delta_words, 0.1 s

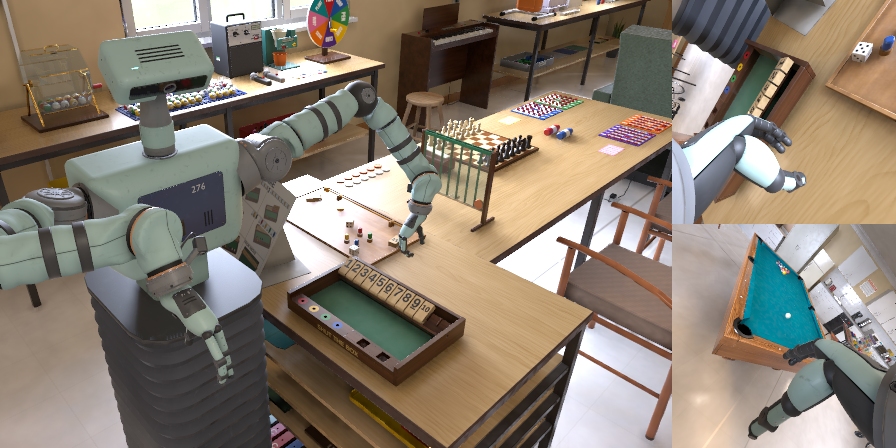R -185 592 631, 0 100 0, 68 0 -73, 81, tips 13 -10 103, 20 89 104, 5 90 105. L 235 860 1370, 37 91 18, 72 -40 57, 37, tips 12 -15 105, 20 -64 105, 5 -64 106. Base. Camera 973, 1 50 87, 100 -1 0

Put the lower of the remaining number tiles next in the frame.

R right 0 tipaway 0t500500500i500500500m500500500 L left 10 down 3 away 52 tipnear 10 ccw 19 tipright 4 close 1t500500500m500500500 B500500500
